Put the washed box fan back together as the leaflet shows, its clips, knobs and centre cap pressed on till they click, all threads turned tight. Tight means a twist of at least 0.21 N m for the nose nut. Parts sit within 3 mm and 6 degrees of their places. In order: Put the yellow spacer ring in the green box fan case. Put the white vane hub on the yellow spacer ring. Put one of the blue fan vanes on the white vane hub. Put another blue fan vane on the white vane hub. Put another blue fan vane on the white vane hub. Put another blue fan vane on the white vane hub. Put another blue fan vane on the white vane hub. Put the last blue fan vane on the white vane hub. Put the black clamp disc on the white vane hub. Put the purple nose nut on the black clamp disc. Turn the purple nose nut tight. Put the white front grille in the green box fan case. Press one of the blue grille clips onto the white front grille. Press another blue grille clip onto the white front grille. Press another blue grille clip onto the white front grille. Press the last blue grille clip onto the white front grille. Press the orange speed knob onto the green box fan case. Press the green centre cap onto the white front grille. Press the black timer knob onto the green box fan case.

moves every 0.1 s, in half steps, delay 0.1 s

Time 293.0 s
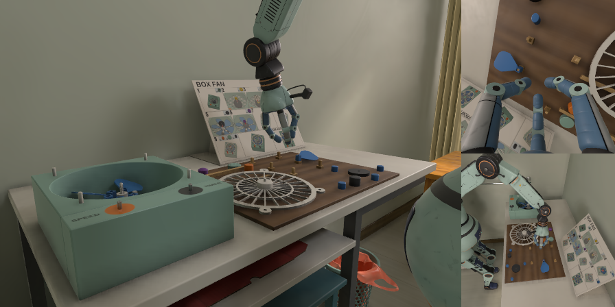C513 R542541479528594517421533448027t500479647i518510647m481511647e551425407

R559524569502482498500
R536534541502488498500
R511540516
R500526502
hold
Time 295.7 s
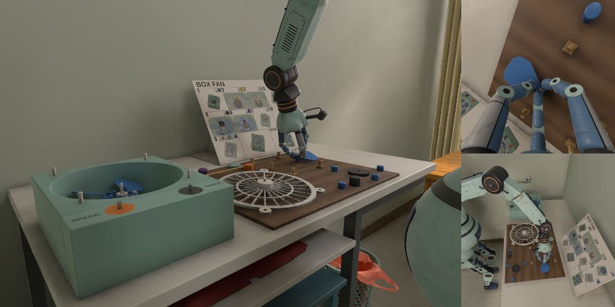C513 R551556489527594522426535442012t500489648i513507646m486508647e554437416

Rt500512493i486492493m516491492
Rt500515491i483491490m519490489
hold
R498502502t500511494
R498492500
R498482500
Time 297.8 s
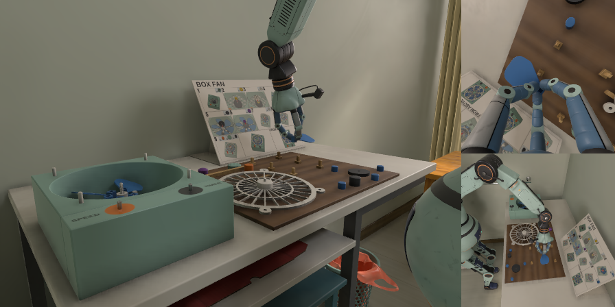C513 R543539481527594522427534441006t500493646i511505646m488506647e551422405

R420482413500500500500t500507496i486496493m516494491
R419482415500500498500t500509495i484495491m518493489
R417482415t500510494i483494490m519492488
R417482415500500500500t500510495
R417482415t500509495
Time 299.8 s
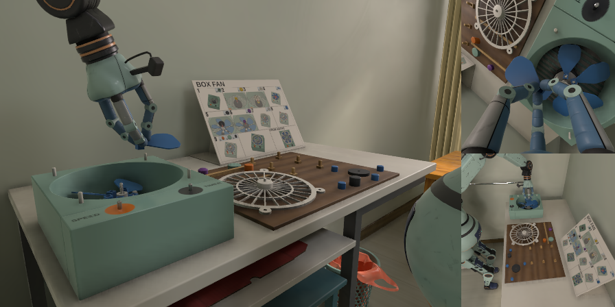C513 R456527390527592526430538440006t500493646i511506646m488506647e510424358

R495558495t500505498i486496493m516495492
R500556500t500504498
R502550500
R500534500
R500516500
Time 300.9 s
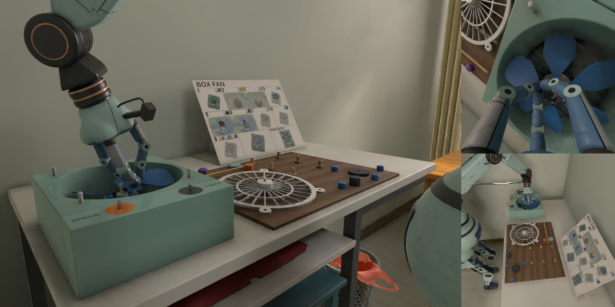C513 R454543389528592526430538440006t500493646i511506646m488506647e505433359

R500512500
R500508500
hold
R500502500
hold
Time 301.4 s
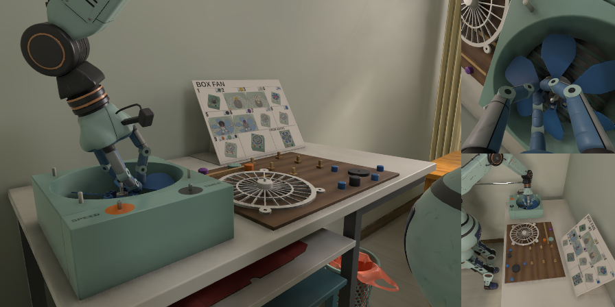C513 R455545389530592526430540441006t500493646i511506646m488506647e504435359

hold
R500502500500496500500t500510494i480493488m523492486
R500504502500492500500t500511494i481493489m521491487
Rt500503499i493498497m507497497
R500500500500496500500t500498500i501501500m499501500
R500500500t500496500i503502500m497502500
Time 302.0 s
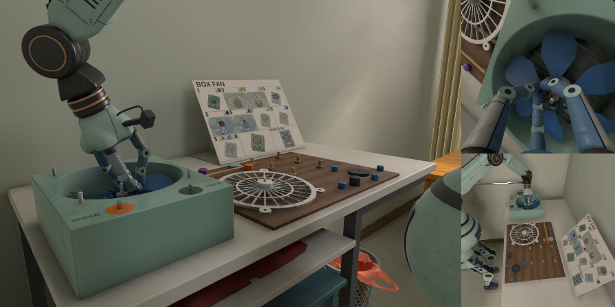C513 R455546389529592527432540439006t500493646i512506646m487506647e504435359

Rt500494500i504502500m496503500
Rt500490500i507504500m495504499
Rt500492501i504503501m497502500
Ri500501500m499501500
hold
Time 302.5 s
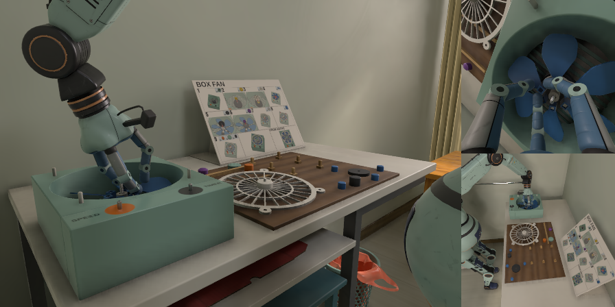C513 R455546389529592527432540438021t500483646i517509646m483509646e504435359

R500492500t500499500i499500501
R500484500m500501501
R500482500
R498484502m501500500
R492490513
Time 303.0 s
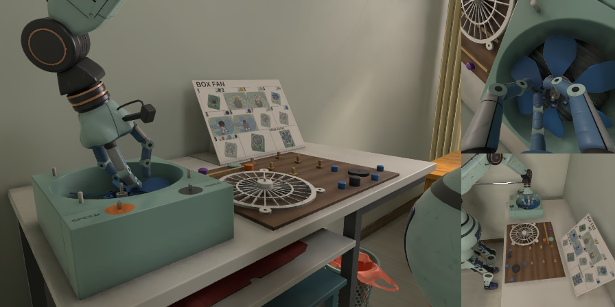C513 R455543389529592527432540438022t500481647i516509647m483510647e505433359

R486498522
R489508516
R495514505
R500518500
R500516500
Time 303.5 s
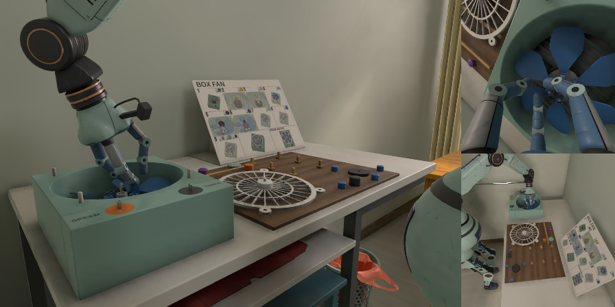C513 R452544392529592527432540438021t500481647i516509647m484509647e503437360

hold
Ri501501500
R500502500i501501500
hold
Ri501502500
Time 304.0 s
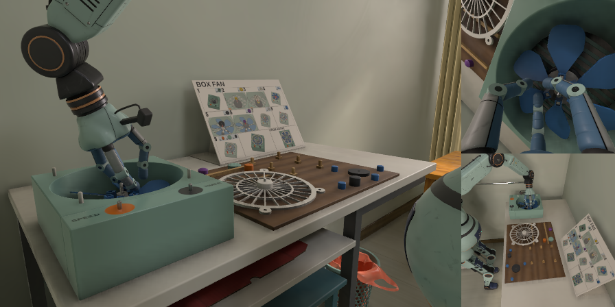C513 R452546392529592527432540438021t500481647i516508646m484509647e503437360

hold
R500486500
R500462500
R510436504500502500500
R524416512i500499500
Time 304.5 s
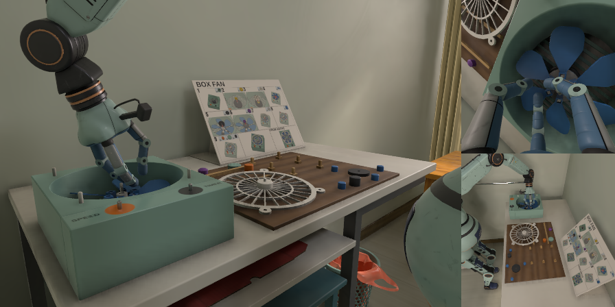C513 R453540392529592527432540438022t500481647i516510646m484509647e506432360

R552428525497504504500t500488500i510505500m490506500
R586468541497508508500t500480500i517510500m483510500
R607498551496510510500m484509500
R611506553494510509500
R611506553495510507500t500497500i504502500
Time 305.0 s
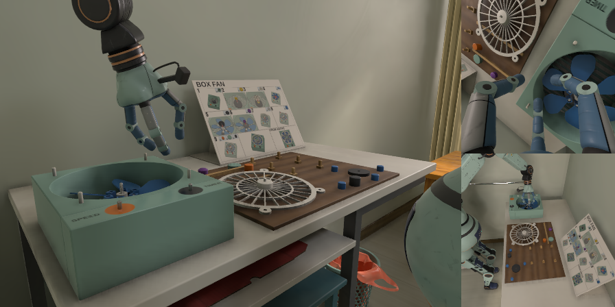C513 R473529402525594524426534442057t500463647i531519646m468518647e523414366

R611508553495510507500
R611512552494510509500
R613514552496510510500
R611514552497510508500
R611514553495510507500
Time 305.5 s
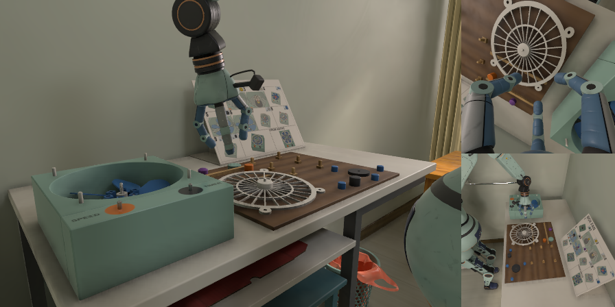C513 R503533417518597517418524448062t500461647i533520646m466520647e539405375

R609516553495510507500
R611516553495510507500
R609514551495510507500
R611516552495510507500
R609516553495510507500
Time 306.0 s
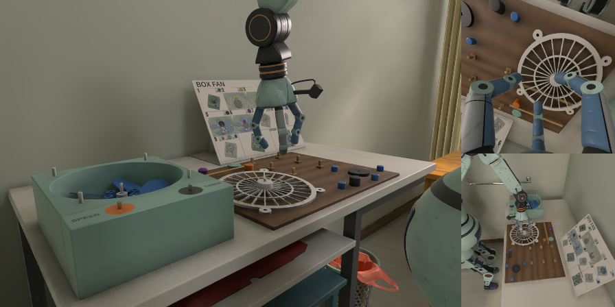C513 R533537432511599510412515455062t500461647i533520646m466520647e554403385

R609516553495510507500
R609514553495510507500
R609516553495510507500
R611516553495510507500
R611516553495510505500
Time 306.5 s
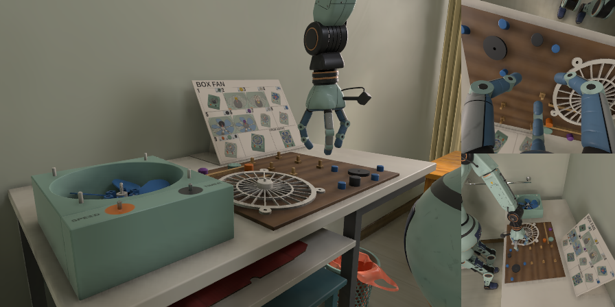C513 R563541447504600504407505463062t500461647i533520646m466520647e570407397

R599520549495508505500
R578526540497506504500
R552532525498504502500
R524540512
R506534503500502500500
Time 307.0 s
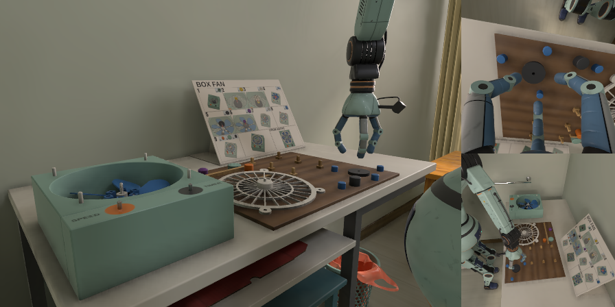C513 R585548457500600499405500468062t500461647i533520646m466520647e581416407

R498518500
hold
hold
hold
R502514500
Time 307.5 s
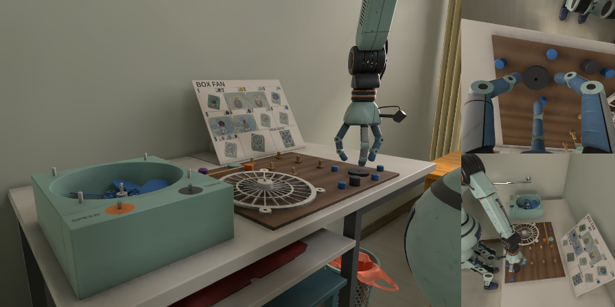C513 R585552457500600500405500469062t500461647i533520646m466520647e581417409

R506526503
R506528503502498498500
R504524503
R500522500500500500500
R500518502
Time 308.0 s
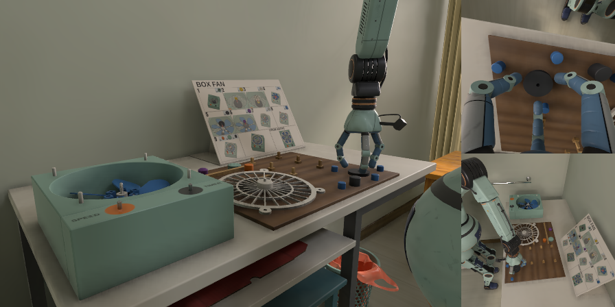C513 R586558458501600500405501468062t500461647i533520646m466520647e581422412

hold
hold
R500502498
Rt500505500i496498500m504497500
hold
Rt500505500i496497500
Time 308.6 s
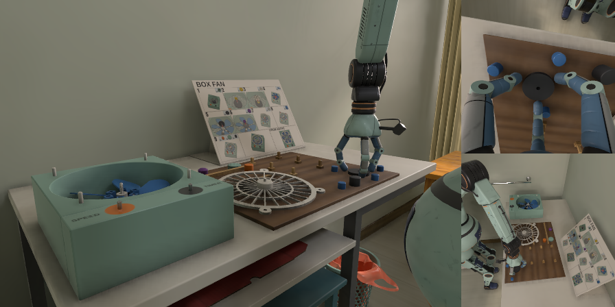C513 R586560458500600501405500468059t500464647i532519646m466519647e581422413

Rt500505500i496497500m505497500
Rt500505500i496498500
Rt500501500i500500501m505497500
Rt500499500i501500500m505497500
Rm506497500
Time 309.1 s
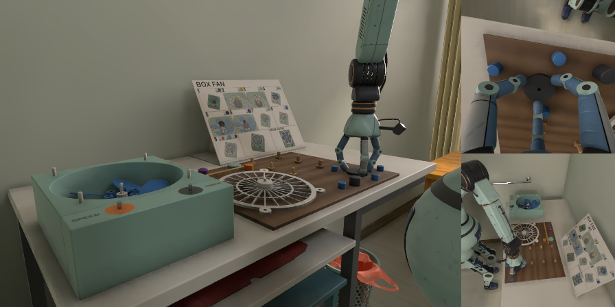C513 R586560458500600501405500468052t500468647i529517647m468518647e581422413

hold
Rm506497499
Rm507496499
hold
Rt500503499i497499499m504498498
Rt500505499i495497499m506497498
R500498498
R500488500
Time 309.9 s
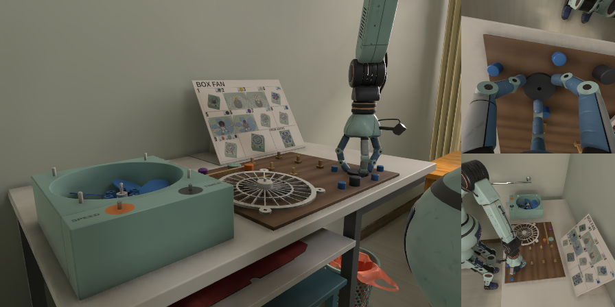C513 R586560458500600500405500468049t500469647i529516647m471517647e581422413

R500478500t500503499
R500474500i495498499
R500472500
R500472500
R500476500
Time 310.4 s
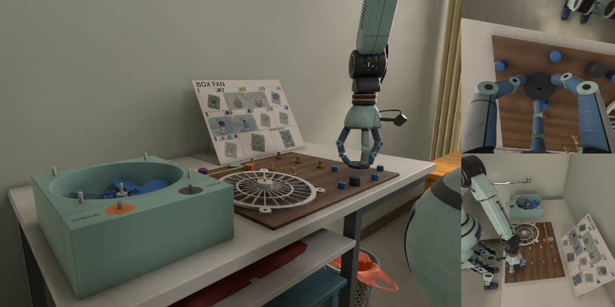C513 R586553458500600500405500468049t500469647i529516647m471517647e581418409

hold
hold
hold
hold
R500480500
R494462497
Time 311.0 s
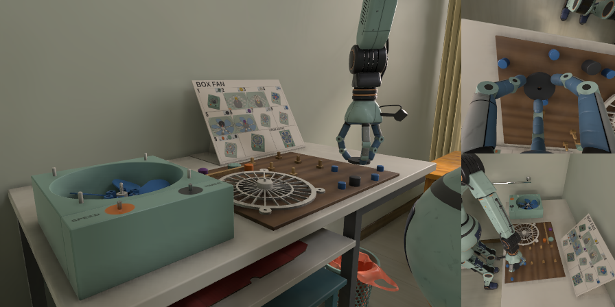C513 R586551458500600500405500468049t500469647i529516647m471517647e581416407

R476462486
R452472473
R424478460
R403482449
R396484444
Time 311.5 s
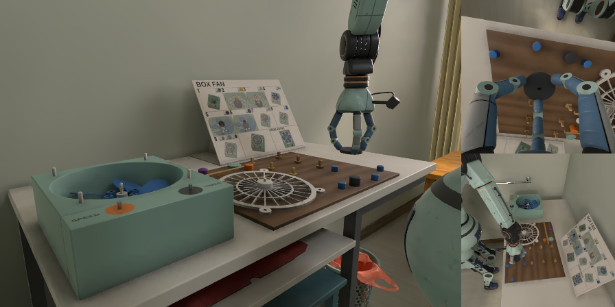C513 R573542451501600500405501468049t500469647i529516647m471517647e573408399

R398486446
R398486446i494499498m504496499
R398486446498500502500
R396484444
R396484446
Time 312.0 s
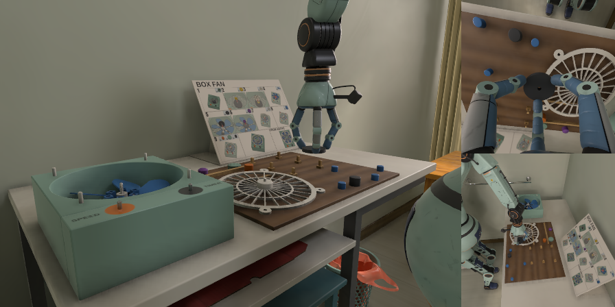C513 R544538435501600500405501468049t500469647i528517646m470516647e559403388

R396484446i497498499m506499499
R396486446
R396486446
R396484446498500502500
R396484446
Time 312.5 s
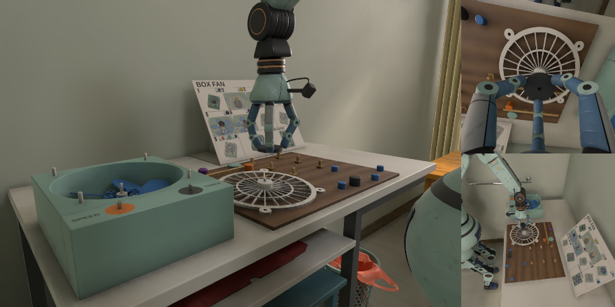C513 R515534420501600500405500468049t500469646i528517646m471517647e548402379

R395486448
R395488448
R394488445
R396490446
R394492445
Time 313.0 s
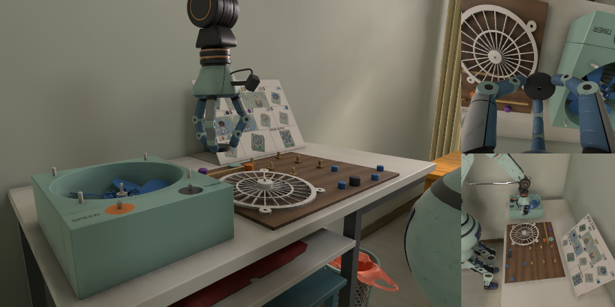C513 R486530404500600499405500468049t500469646i528517646m471517647e536405371

R394496445
R395496448
R397496448498500502500
R405502451
R431520464
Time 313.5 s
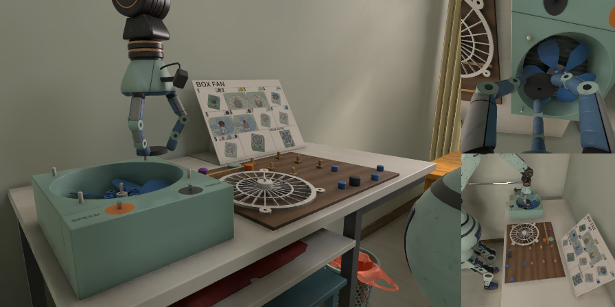C513 R458529389501600498405500468049t500469646i528517646m471517647e521414365

R461538479
R483546491
R496542499
R500526502
R502508500500500500500
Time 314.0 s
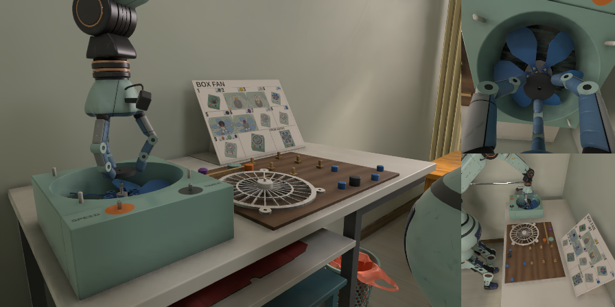C513 R450539385500600498405499468049t500469646i528517646m471517647e515422365

R500500500
hold
hold
R500506500502500502500
R500512500504500503500i495498499m505496498
R500514500504500503500
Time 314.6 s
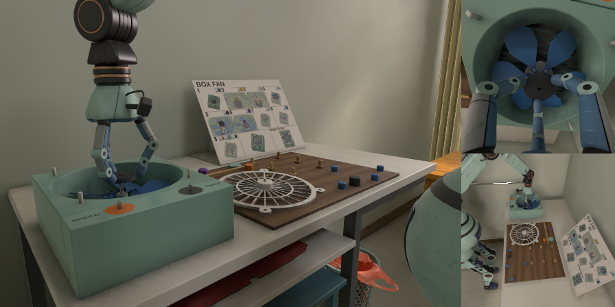C513 R450540385499600499405499468049t500469646i528517646m471517647e515422365

R500512500
hold
R502502500m505498499
hold
hold
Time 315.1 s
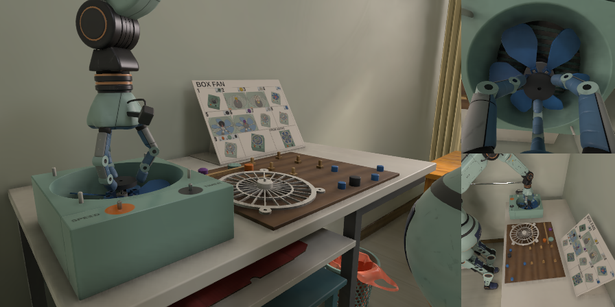C513 R450542385498600500405498468049t500469646i528517646m471517647e514422365

R500508500
R500514500
R500516500
R500514500
R500510500
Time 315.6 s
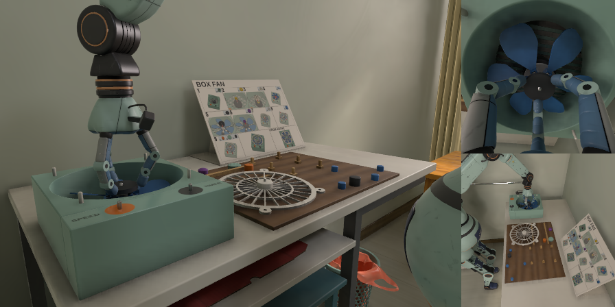C513 R450545385498600500405498468049t500469646i528517646m471517647e513424366

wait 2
Rt500502499i497498499m504498499
Rt500501500i499499500m502499500
Rt500499500i501500500m499500500
Rt500497500i502502500m497502500
Rt500495500i504503500m496503500
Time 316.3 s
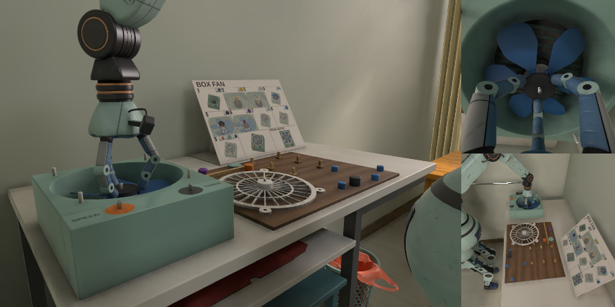C513 R450546385498600500405498468051t500468647i529517646m470517647e513424366

Rt500492500i506504500m495503500
Rt500494500i504502500m497502500
Rt500497500
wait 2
R500498500
hold
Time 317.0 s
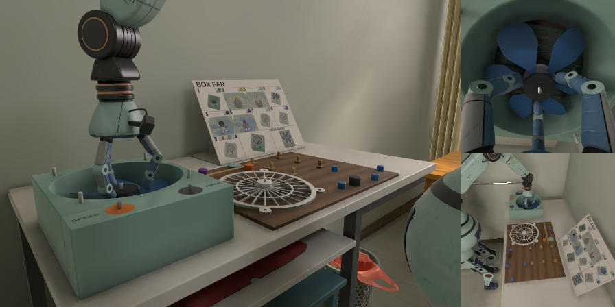C513 R450546385498600500405498468064t500460647i534520646m465520647e513424366

hold
hold
R500476500
R500450502
R504424511500494500500
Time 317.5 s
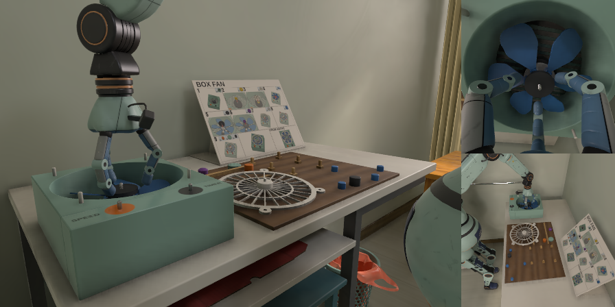C513 R450540385498600500405498468064t500460647i535520646m465520647e515421365

R510416526500484498500t500506500i495497500m506496500
R522446561500468498500t500512500i490494500m511493500
R535484593500450498500t500512500i490494500m511493500
R541502606500442500500t500501500i499499500m502499499
R540504608500442500500t500509497i489493496m512493495
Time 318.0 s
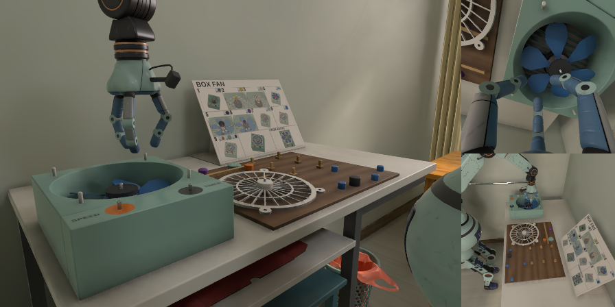C513 R457529404499600500422499437042t500471647i526515647m475514647e523417372

R540506608500442498500t500504500i496498500m503498500
R540508608500442498500t500510497i488493496m512493496
R541514606500442500500t500499502i501501502m498502502
R541522606502442500500
R539532602502444500500m495503502
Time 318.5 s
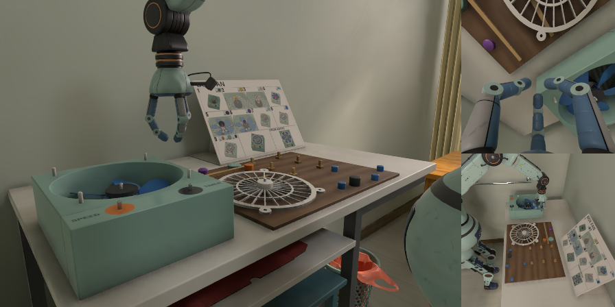C513 R468532433499600499466499406030t500476647i520511646m481511646e526424387

R537538602502444500500t500499500
R536542599502446500500
R536544596500448500500
R529544578502458500500
R521544556502470500500
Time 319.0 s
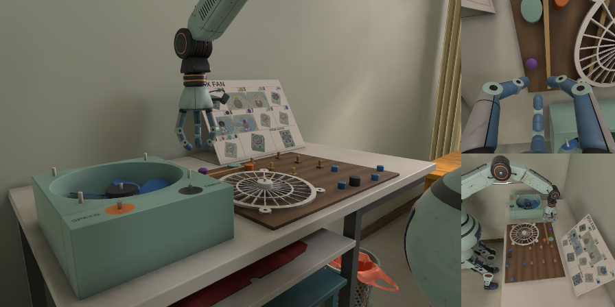C513 R478543459500600499514499401034t500475647i522512647m479512646e529440402

R509544530502482500500
R503542509
R500524500
R500508498
hold
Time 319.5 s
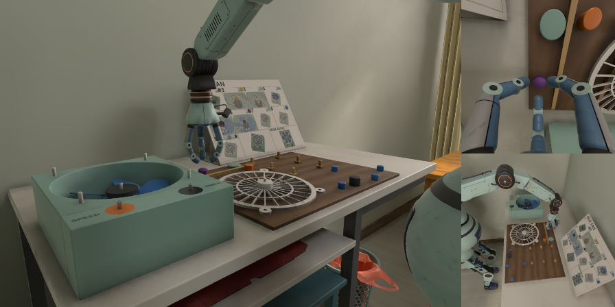C513 R480551463500600500522500402034t500475647i522512647m479512646e528446405

hold
R496514497
R495526493
R495528493
R499524494
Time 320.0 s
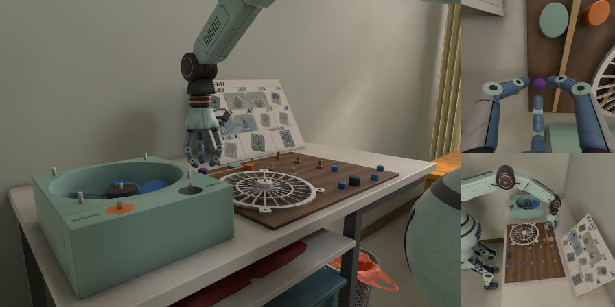C513 R479556462500600500522500402034t500475647i522512647m479512646e527449405

R501522496
R500518500
hold
hold
R500500500t500505500i495497500m504498500
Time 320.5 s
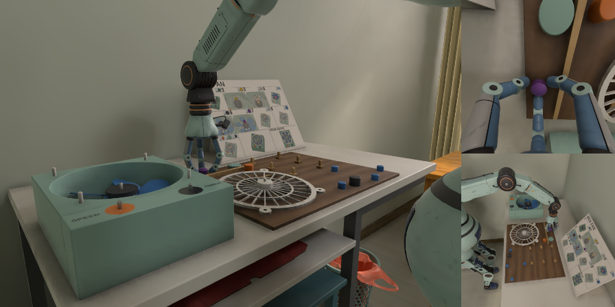C513 R479559462500600500522500402034t500475647i522512647m479512646e527451405

hold
Rt500505500i495497500m504498500
Rt500505500i495497500m504498500
Rt500505500i499500500m500499500
Rt500503498i495497497m504498498
Rt500505497i491495495m508495496
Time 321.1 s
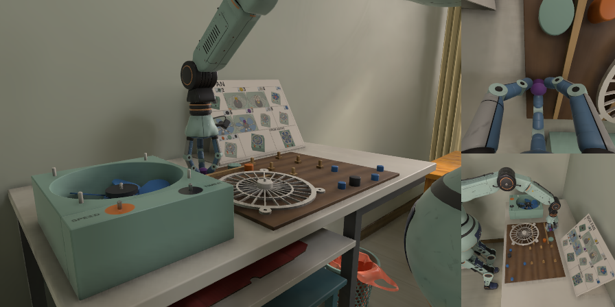C513 R479559462500600500522500402024t500482647i517510648m482511647e527451405

Ri492495496
R500498500m507496497
R500490500
R500482500
R500476500i493497497
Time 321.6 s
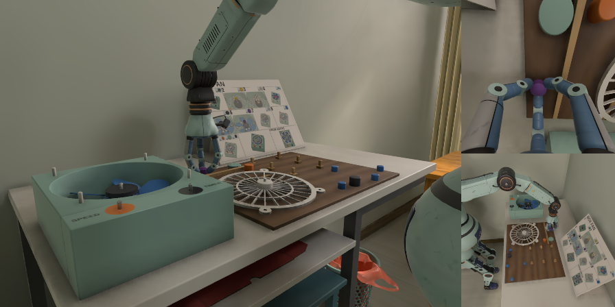C513 R479558462500600500522500402022t500482646i516509646m482510646e527449405

R500472500
R500472500
R500474500
R500482500
hold
